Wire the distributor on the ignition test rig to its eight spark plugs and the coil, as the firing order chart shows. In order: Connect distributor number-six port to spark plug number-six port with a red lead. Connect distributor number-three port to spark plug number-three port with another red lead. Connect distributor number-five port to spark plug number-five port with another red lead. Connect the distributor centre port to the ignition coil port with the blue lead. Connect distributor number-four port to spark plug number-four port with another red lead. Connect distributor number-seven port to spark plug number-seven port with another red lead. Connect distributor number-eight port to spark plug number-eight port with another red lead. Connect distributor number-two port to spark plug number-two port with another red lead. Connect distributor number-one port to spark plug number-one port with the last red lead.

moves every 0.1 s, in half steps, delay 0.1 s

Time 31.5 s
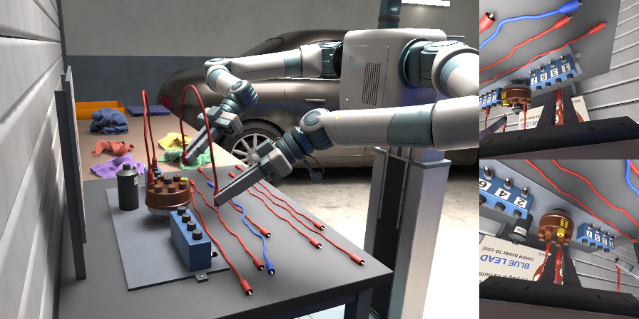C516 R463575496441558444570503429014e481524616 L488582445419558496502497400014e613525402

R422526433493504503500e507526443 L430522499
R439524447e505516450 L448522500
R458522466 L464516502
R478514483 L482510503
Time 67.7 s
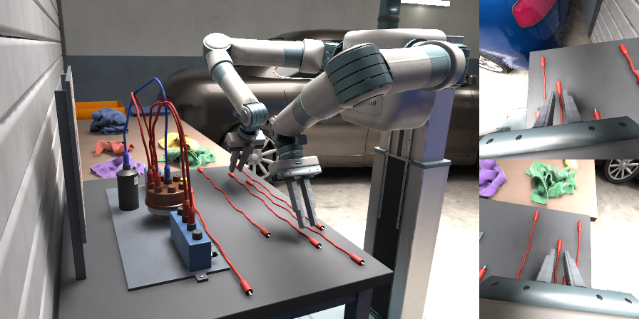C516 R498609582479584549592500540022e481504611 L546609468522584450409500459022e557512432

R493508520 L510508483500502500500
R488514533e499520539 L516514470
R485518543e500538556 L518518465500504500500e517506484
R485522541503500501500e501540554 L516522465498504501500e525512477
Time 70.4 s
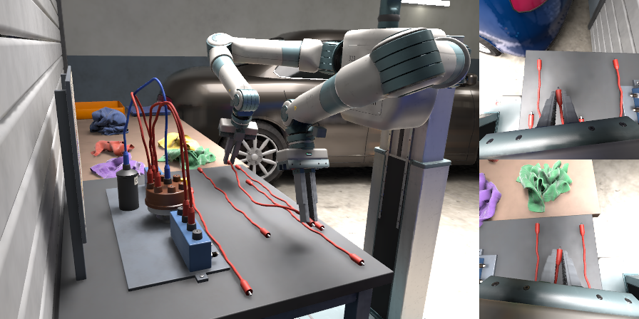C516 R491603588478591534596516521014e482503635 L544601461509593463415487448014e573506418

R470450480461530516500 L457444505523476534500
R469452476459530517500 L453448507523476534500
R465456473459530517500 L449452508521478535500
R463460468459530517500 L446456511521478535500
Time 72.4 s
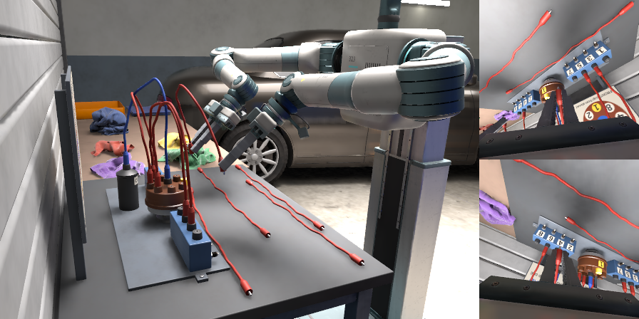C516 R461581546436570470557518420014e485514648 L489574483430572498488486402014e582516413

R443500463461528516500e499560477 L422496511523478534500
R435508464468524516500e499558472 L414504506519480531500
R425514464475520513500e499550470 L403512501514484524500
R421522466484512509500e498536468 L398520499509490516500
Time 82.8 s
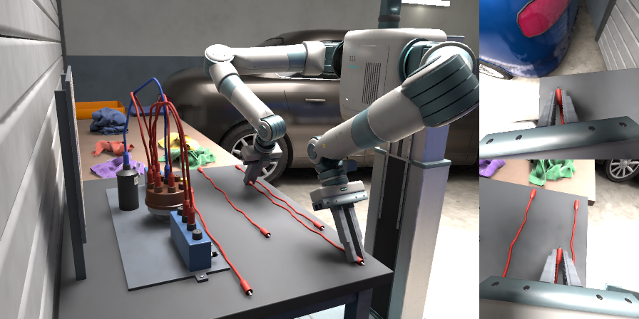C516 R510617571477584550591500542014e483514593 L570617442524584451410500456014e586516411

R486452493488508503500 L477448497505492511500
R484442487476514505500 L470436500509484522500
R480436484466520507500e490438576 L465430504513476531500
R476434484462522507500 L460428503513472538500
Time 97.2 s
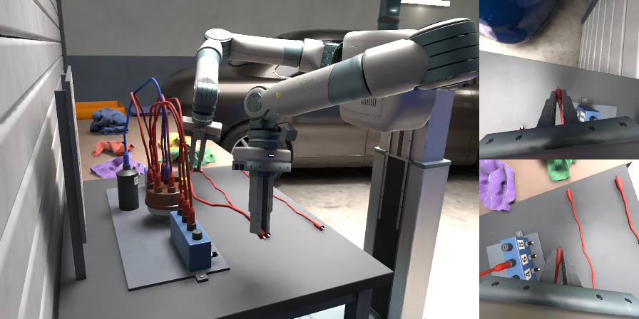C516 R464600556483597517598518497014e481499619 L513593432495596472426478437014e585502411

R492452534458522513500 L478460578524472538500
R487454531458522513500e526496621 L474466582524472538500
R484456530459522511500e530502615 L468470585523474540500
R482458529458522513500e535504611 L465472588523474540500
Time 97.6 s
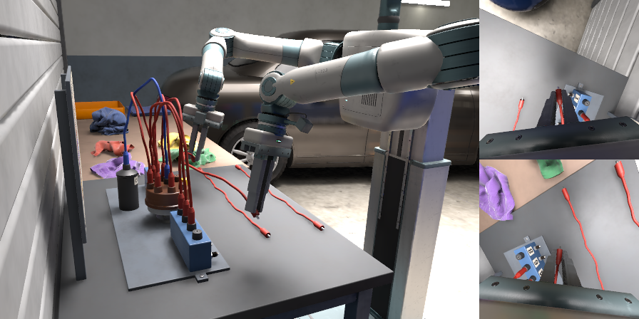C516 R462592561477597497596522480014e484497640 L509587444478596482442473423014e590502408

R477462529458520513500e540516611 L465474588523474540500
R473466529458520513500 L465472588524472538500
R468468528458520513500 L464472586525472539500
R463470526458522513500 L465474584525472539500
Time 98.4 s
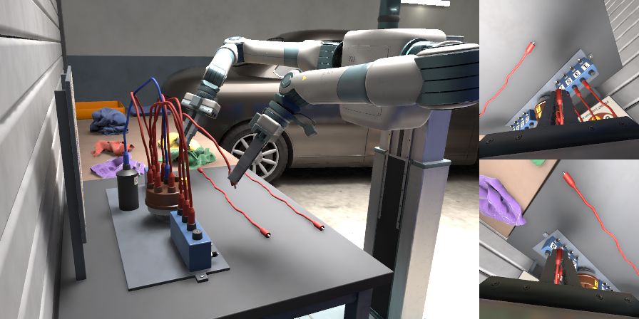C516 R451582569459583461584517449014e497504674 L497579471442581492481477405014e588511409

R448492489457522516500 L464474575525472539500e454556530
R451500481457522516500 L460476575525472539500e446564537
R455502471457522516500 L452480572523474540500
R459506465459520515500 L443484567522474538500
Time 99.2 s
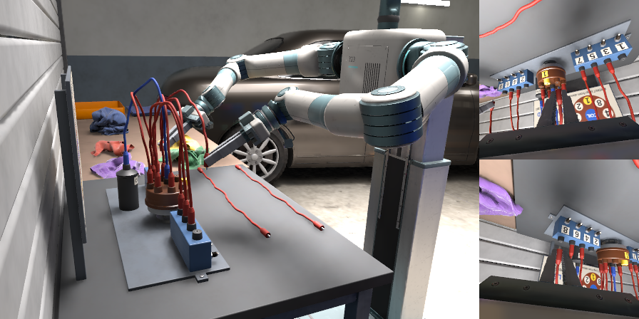C516 R435584561439555443569501428014e501522678 L477574491418556489513499401014e571530422

R466520464 L421532492
R477516477 L446528490
R490508487 L472516494
R498502494 L490508496
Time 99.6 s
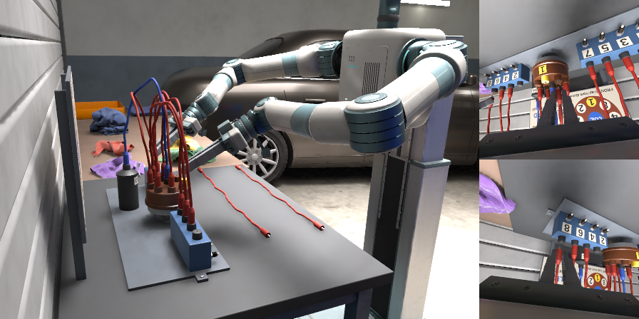C516 R429588555438554443568500427014e497527672 L464580490417554488514500401014e566534427

hold
hold
hold
hold
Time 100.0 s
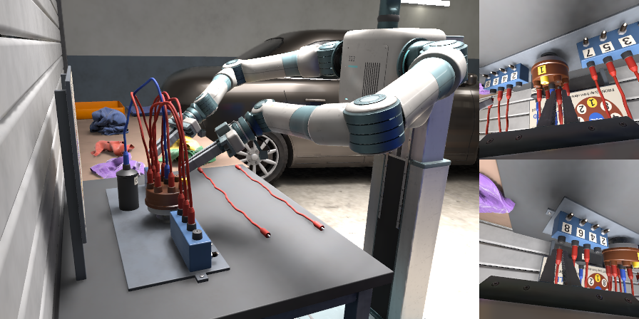C516 R428588555438554443568500427014e497527671 L463580490417554488514500401014e566534427

hold
R504496498 L503498497
hold
L505498496
hold
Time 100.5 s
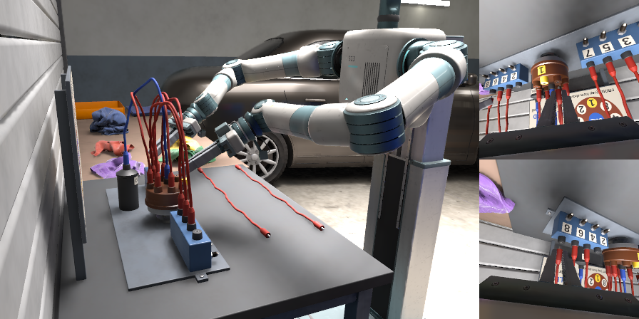C516 R428588555438554443568500427014e497527671 L463580490417554488514500401014e566534427

hold
hold
R503502497 L504502498
R502506495 L504508498
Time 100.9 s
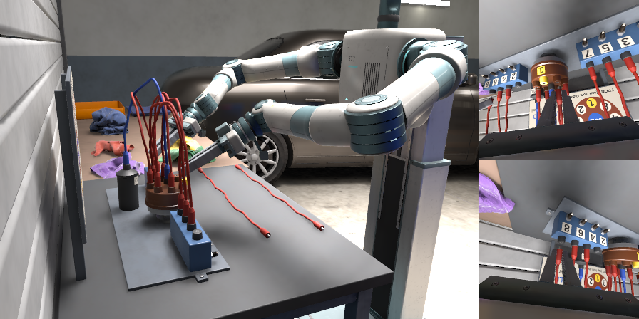C516 R428588555438554443568500427014e497527671 L463580489417554488514500401014e566534427

R504510494 L504512498
R503512497 L504514498
R504514498e497508493 L504514500
R504518500e497508493 L504516500
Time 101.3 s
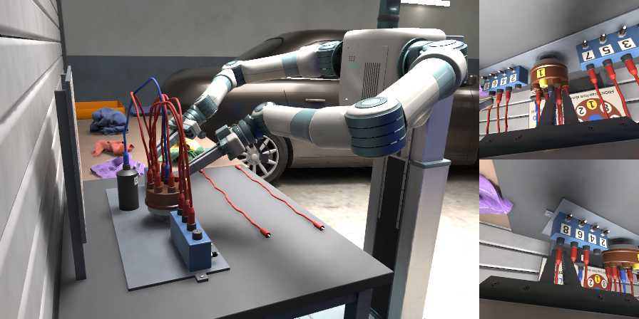C516 R428589554438554443568500427014e497528670 L463582489417554488514500401014e567536427

R504526500e496508491 L504526500499500498500e498510505
R505536502503500497500e495512489 L504536500500500496500e498512505
R505552502506500493500e494514485 L504550500501500493500e497514508
R505564502507500491500e492516482 L506558498502500488500
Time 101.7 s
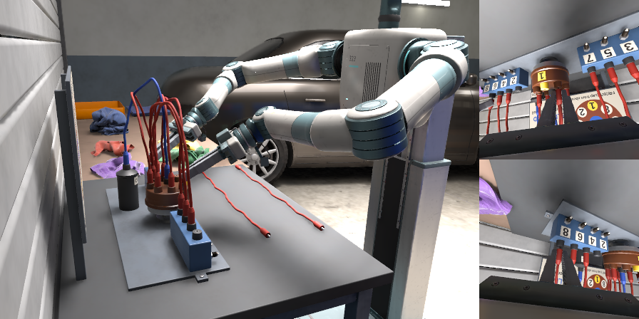C516 R429591554437552442568501427014e497530670 L464585490416553488514500401014e567537427

R504560500 L506556498
R504556500 L506550498
R504532500505500491500 L504534498501500491500
R502516499504500494500 L504516498501500493500
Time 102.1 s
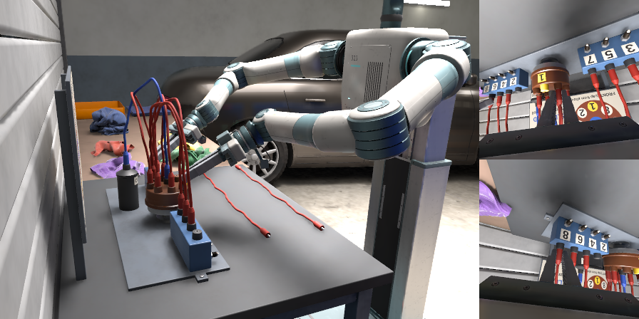C516 R429593554437552442568501427014e496531669 L464585490416553488514500401014e566538428

R502504499502500495500 L503504497500500496500
R502496499 L501496497
R501494497501500497500 L501494497
R504492498
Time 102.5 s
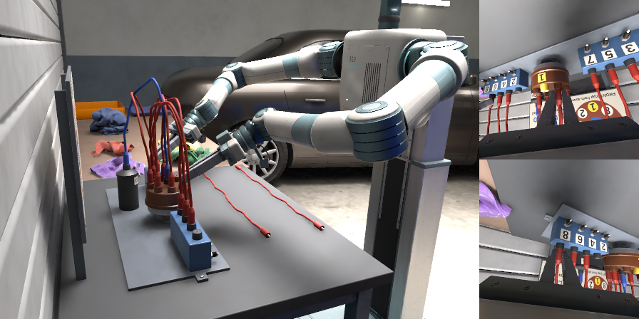C516 R428593554438553442568500427014e497531669 L463586490416554489514500401014e567538427

hold
hold
hold
R504492498501500502510 L503494497499500503510
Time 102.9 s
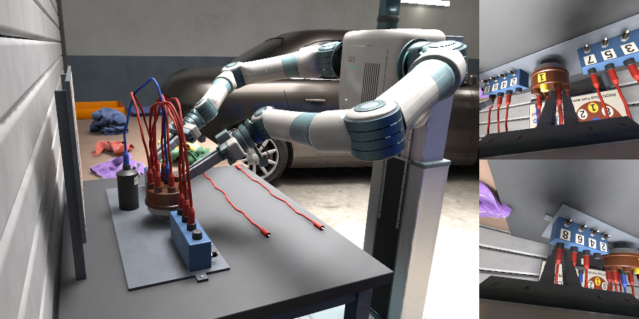C516 R428593554438554443568500427014e497530670 L463586490417555489514500401014e567537427

R504492498501500502508 L503494497499500503508
hold
R502502499500500500500
R506496504 L509496501
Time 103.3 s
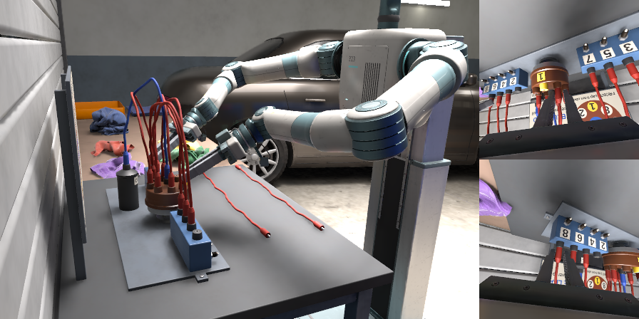C516 R429592554438554443568501427022e496529670 L464585489417554488514500401022e567537427

R519486514 L523486503
R532474526506496500500 L541474505498504494500e505474487
R546466537518488497500 L559466506491510484500e503446481
R556464542530482494500 L570466508485518474500
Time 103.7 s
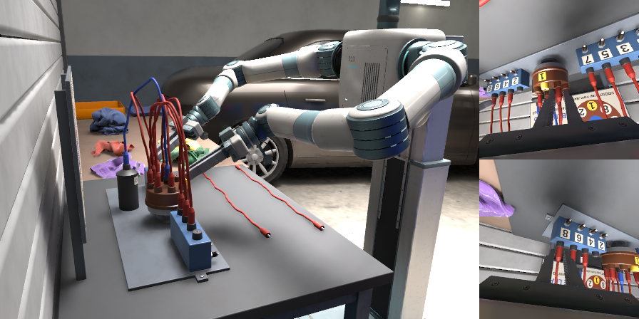C516 R431590557439554443569501427022e498528672 L467583490417555489513499401022e568536426

R562468546537478491500 L577470509481522465500
R569476547543476489500 L583480507479526461500
R572484548544474491500e502414510 L585486506479526461500e502446490
R576492547546474490500 L587496507478526462500e500426489
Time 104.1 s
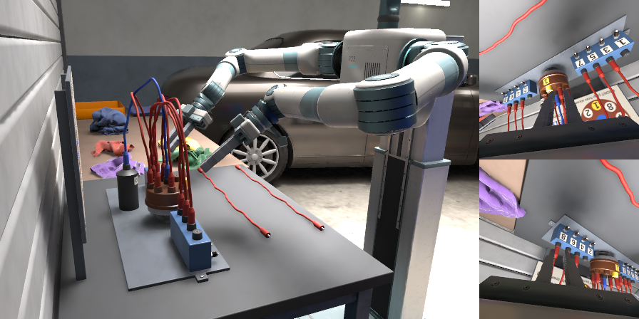C516 R441585564447568448577512437022e499516677 L479578491427568492499488401022e568524423

R577498544546474490500 L587504507478526462500
R579504543545474488500 L587510505477526460500
R579510543545474488500 L587516507479526459500
R580512541546474490500 L586520508479526459500
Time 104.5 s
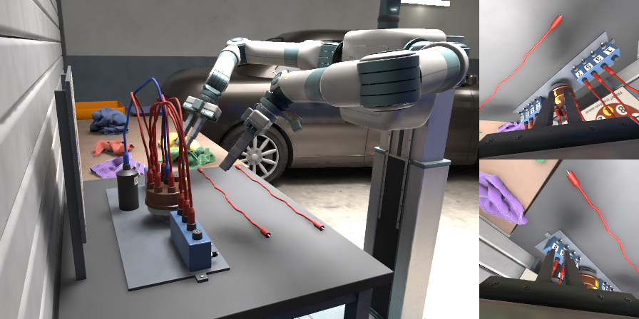C516 R452585572458581460586522453022e500505678 L492579493442581492482478404022e568514422

R579514539546474490500 L586522508479526459500
R579514539546474490500 L585524506477526460500
R579514539544474491500e480464463 L584522504478526462500e475466523
R578514541544474491500 L585524506478526462500
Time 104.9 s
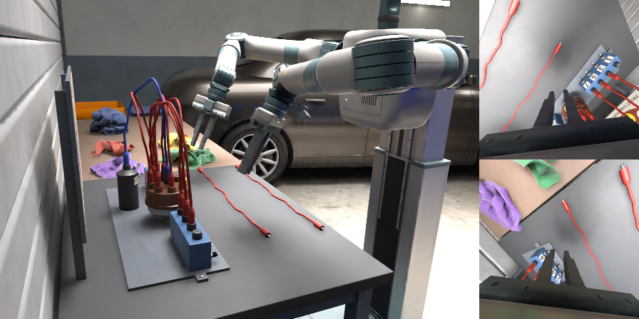C516 R464587578467591476592526472022e498499675 L506583494460591489462473411022e565507424

R579514539544474491500 L585522506479526461500
R577514540546474490500 L585522506479526459500
R577514540546474490500 L585522506479526459500
R577514540546476490500e469498446 L585522506478526462500
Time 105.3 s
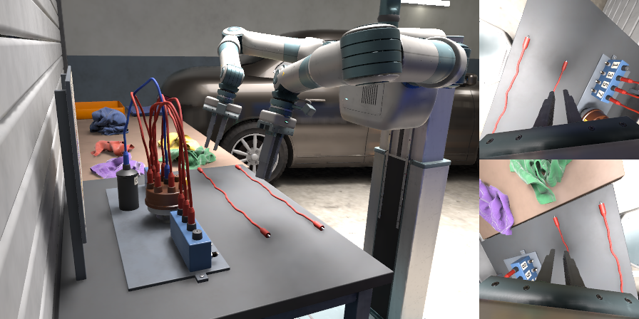C516 R477590585473596494596526493022e495494669 L519587496479596483444474421022e561503428

R577514540544476491500e469506441 L585524506478526462500
R580516541544476491500 L585524506478526462500
R577516540544474491500 L585524506478526462500
R575518540544474491500 L583526502477526460500
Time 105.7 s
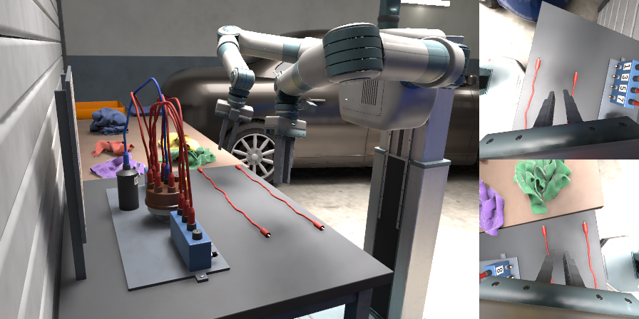C516 R487592591477597512597522509022e491494660 L530590497494596474430478432022e554503435

R573522541544474491500e466522417 L581530501479526461500
R569528545544476491500e468544422 L576538496479526461500
R562538546544476491500 L570546492479526461500
R546546544542478491500 L561552486478524463500
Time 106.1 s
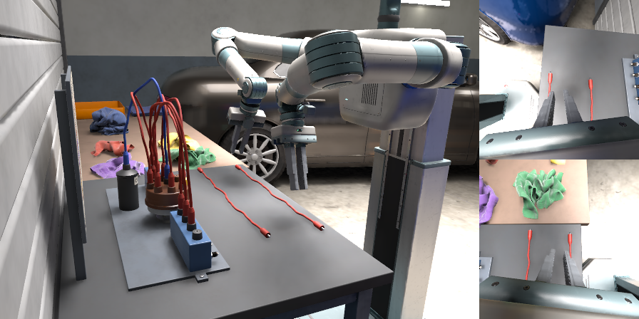C516 R500597599478592534595511530022e486496647 L545596497512591461416489447022e548506443

R529554540536480492500 L549556482483520468500
R514554533526486494500 L535554479486516478500
R504548526 L522548480
R501534519506496500500 L513534484
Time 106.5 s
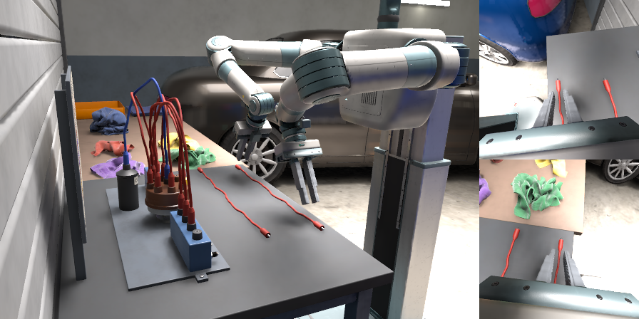C516 R504605605478585548591501541022e482505636 L552605494522584451409499458022e543514450

hold
R500506504
hold
L502500499
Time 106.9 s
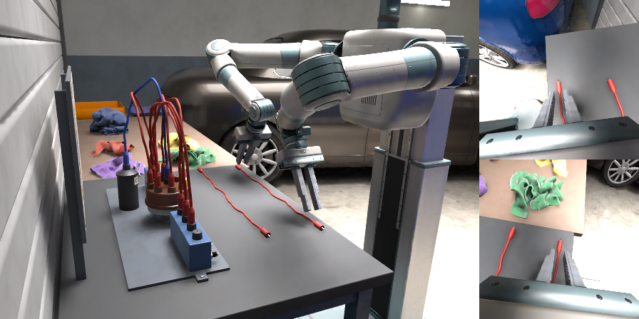C516 R504609607477584549591500542022e482509636 L553608493523584450409500459022e543517450

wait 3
R499502509 L507504491e503494492
R494508518500502500500 L509510481
R489514531e511518547 L516516470500502500500e510498487
R486518538e517530562 L518522465e519508468
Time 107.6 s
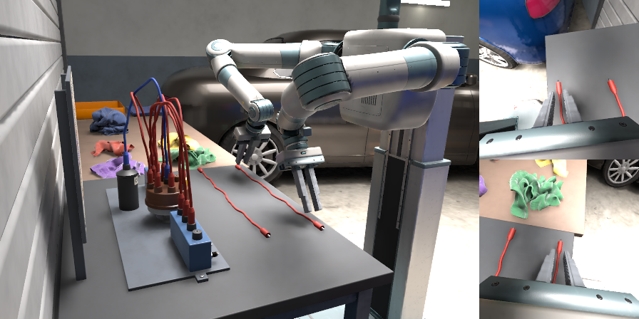C516 R503609608477584549591500542022e482509637 L553609492522584450409500459022e544517449

R487522538500502500500e516532560 L518524465
R489526531 L516526470503502501500
R494526518 L511526480
R498522510 L506524489
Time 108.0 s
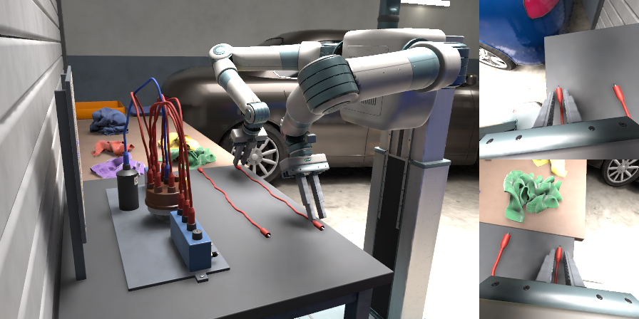C516 R501613614478584549591500541022e485513646 L556613487522584450409500460022e547518445

R501516502500500500500 L503520497
R503512501 L502514499
hold
hold
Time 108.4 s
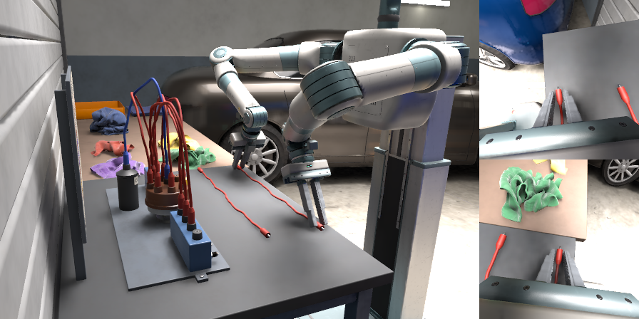C516 R500616615478584550592500540022e485516647 L556617485522584451408500460022e548521444

hold
R502500499500500500478 L502500499500500500478
hold
hold
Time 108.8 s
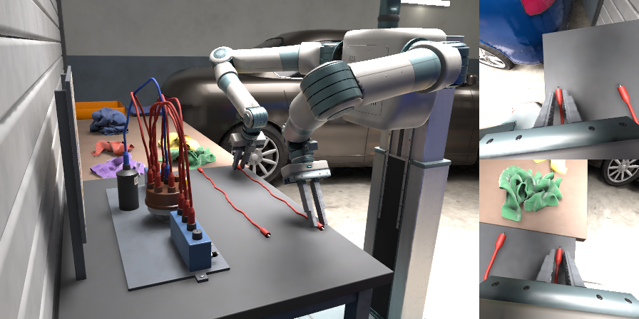C516 R500617615478584550591500540020e485516647 L556617485521584451408500460015e548521444

hold
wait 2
R494486496 L496486495
R485468491498502501500 L488472492501500502500
R478448483489508505500 L477454492508496508500
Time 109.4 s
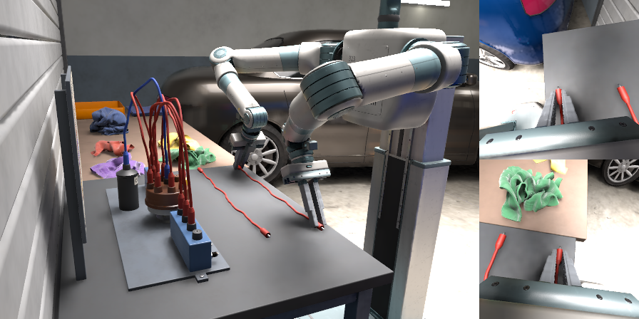C516 R500616615478584550591500540014e485516647 L556616485522584450408500460014e548521444

R476436478477516507500 L472442494515490515500
R472432475468522511500 L465436495521486524500
R471430471463526511500 L460434493525484529500
R465432469462526512500 L457434490527484530500
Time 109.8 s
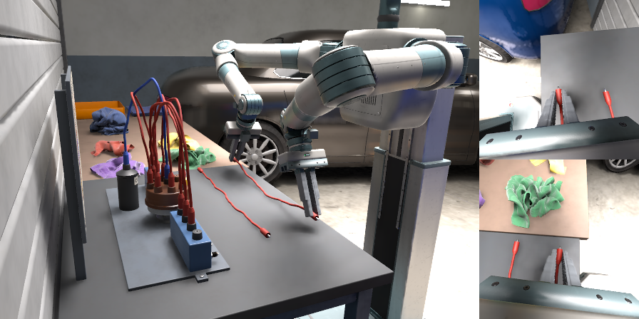C516 R495607611479589541594508532014e487509654 L551607484516589458411495455014e552513438

R462436466460526512500 L456438488528484532500
R459442463460526514500 L453442487528484532500
R457448459459528515500e536476561 L452444488528482532500
R457454455459528515500e531486550 L447448487527482530500
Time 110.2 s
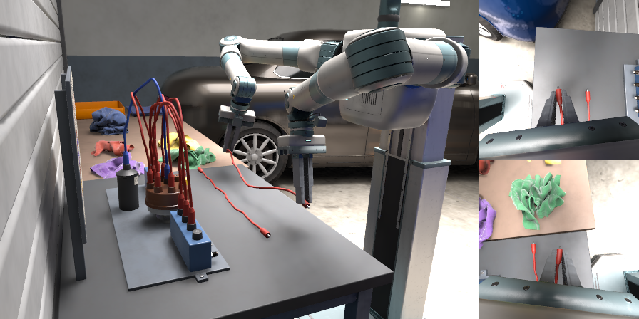C516 R489597606478595524597519515014e493503667 L543598482503596473417488446014e564505425

R456460451458528513500e529492544 L445452488527482530500
R459466448460526512500 L442456490527484530500
R459472443460526512500 L439460493528484532500
R462476435459526515500 L433462500528484532500
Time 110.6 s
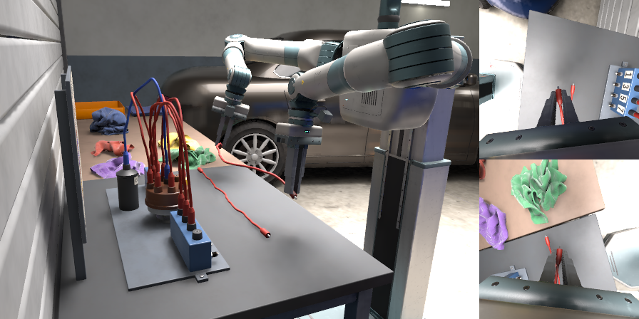C516 R482591598474596506596527494014e498501675 L534590480489599488425484436014e577502416

R466480428459528515500 L429466506528484532500
R470482417458528513500 L424466516528482532500e532510483
R473482409458528513500 L420468527528482532500
R476480400458526513500 L417470534528482532500
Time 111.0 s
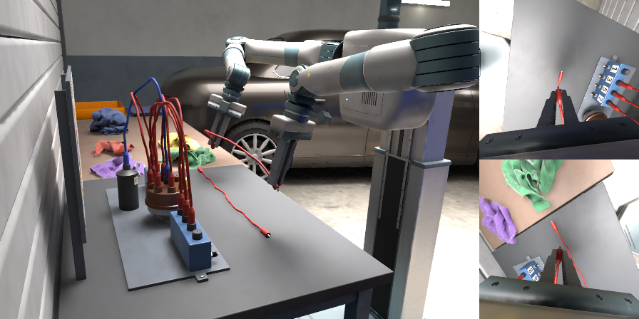C516 R476588586466593489591530473014e499504676 L522585481473596501434482427014e585504411

R479482396458526513500 L415472540528484532500
R481480391458526513500 L414470544528484532500
R482480388458526513500e465532441 L413470547528484532500
R480478389459528515500 L413470545528484532500
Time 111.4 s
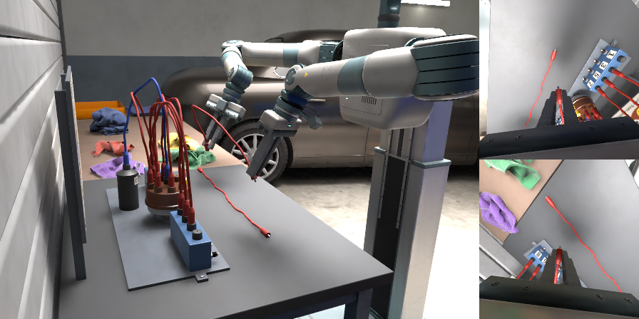C516 R473585569457587474584527453014e495507671 L508580487456589512445484418014e586507410

R480478394459528515500 L414472542528484532500
R476480400458528513500 L416474537528482532500
R470482406458526513500 L418476532528482532500e489550509
R465484415458526513500 L421480528528482532500e491560510
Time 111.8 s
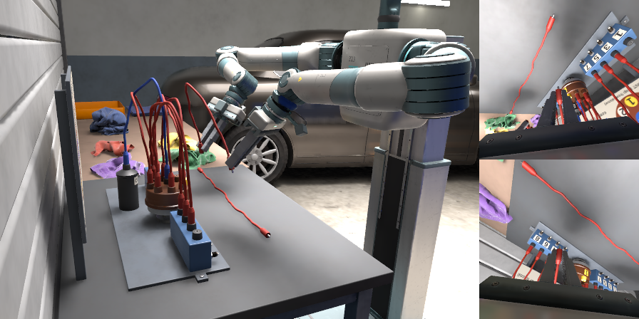C516 R469582552447576463573520435014e490513660 L494576494440578520455488411014e583514412

R460488424459526515500 L423482523528484532500e496568510
R453492429459528515500 L422488521528484532500e494578516
R446498432460526514500 L422492521526484531500
R430506431468522511500e490556446 L413502525521486524500
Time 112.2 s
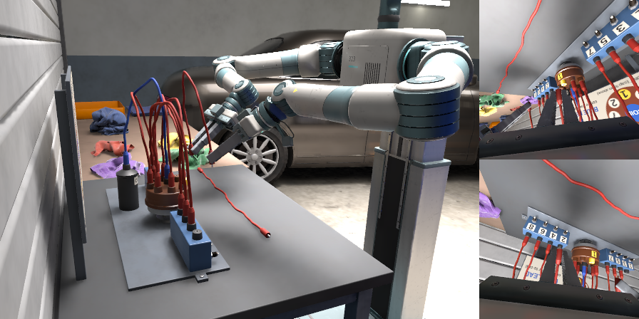C516 R462581539435562456561508421014e487523652 L481574497426563524465495406014e582524413

R418514432477514507500e490540444 L404512529514490518500
R411522437487508505500e489526442 L401522532509494511500
R417528446e490518450 L408528529
R436528460 L432528524
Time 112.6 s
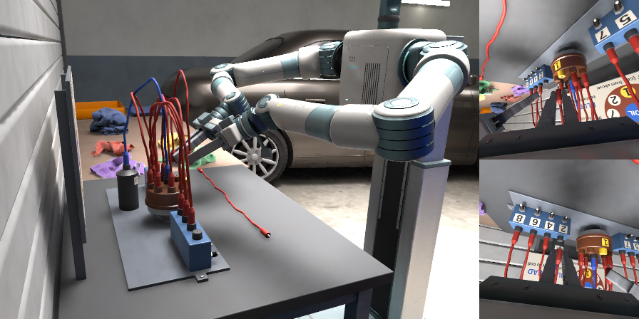C516 R449583528429554454554500416014e486531643 L465576502419554525471500404014e576535419

R456524473 L455522517
R479514485 L478514509
hold
R499500498
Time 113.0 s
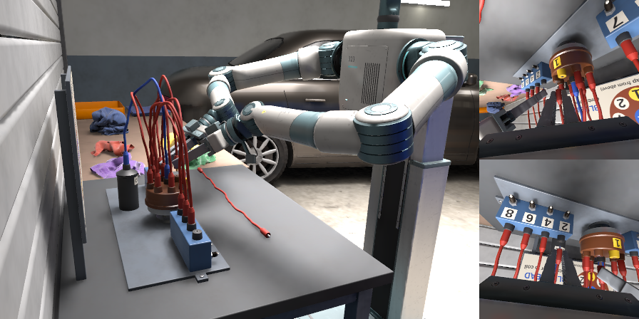C516 R441587524429554454554500416014e485533638 L457580504419553525471500404014e570538425

hold
hold
hold
hold
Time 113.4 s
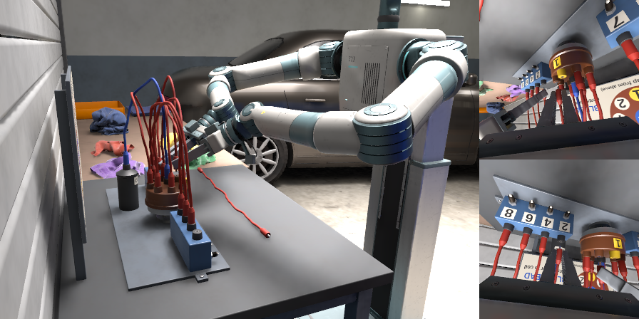C516 R441587524429554454554500416014e485533638 L457580504419553525471500404014e570538425

L501498502
hold
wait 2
R503504501 L503502503
R504508500 L504508505
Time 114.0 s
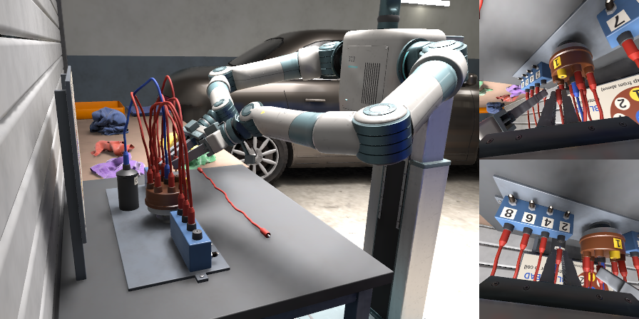C516 R441587524429554454554500416014e485533638 L457580504419553525471500404014e569538425

R504514500 L504512505
R502514499 L503514503
R502514499 L503514501
R503516501 L503518501
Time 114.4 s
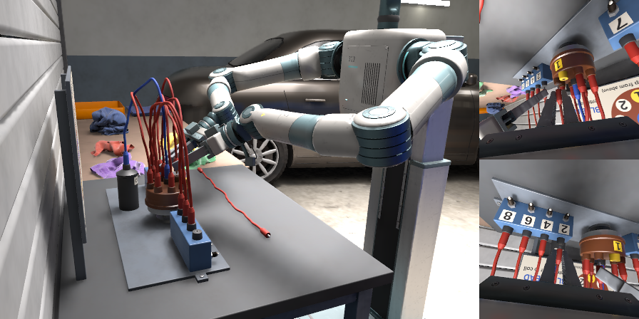C516 R441589524429554454554500416014e485535637 L457582505419553525471500404014e569540426

R503526501501500497500 L503526501499500498500
R505538502503500497500 L504536500498500496500
R505552502506500493500e502516488 L504550500497500493500
R505564502507500491500e501514487 L506560500498500490500
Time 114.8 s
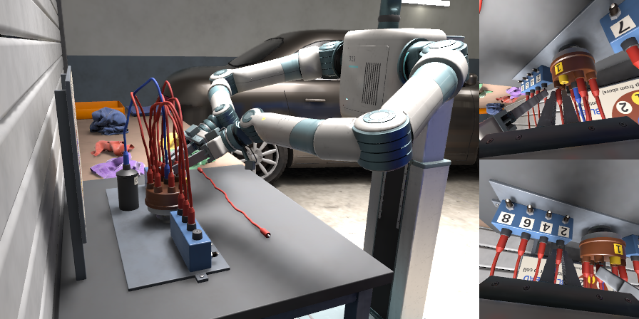C516 R441591524429553454554500416014e486537637 L457584505418552524471500404014e570542427

R505564502 L506556500
R505558502 L506550500
R503542501505498487500 L504534500498502490500
R503516501504498490500 L503516501499502492500
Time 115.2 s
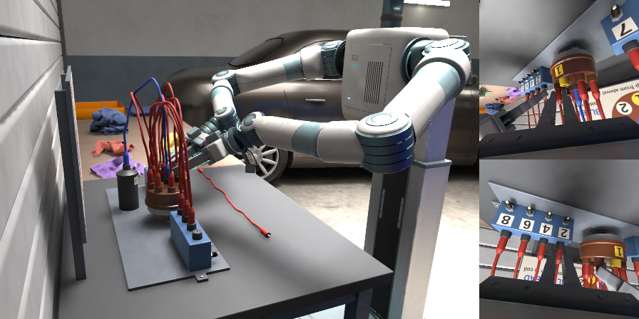C516 R441593524427551454554501416015e486538636 L457585505418551524471499404014e570544427

R503504501503498492500 L503506501
R503496501502500495500 L503496501500500496500e492480497
R503494501501500497500 L503494501e493484499
hold
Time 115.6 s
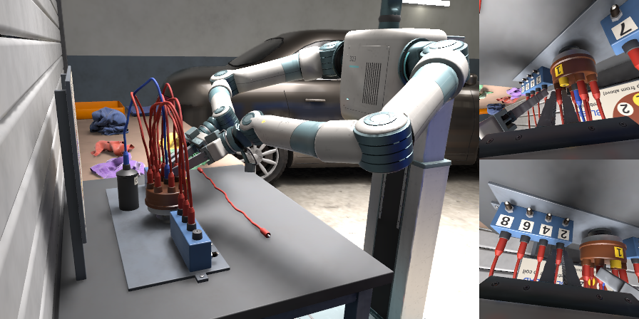C516 R441593524429553454554500416014e486537637 L457586505419553525471500404014e570543427

hold
hold
hold
R504494500501500502510 L503494501500500500510
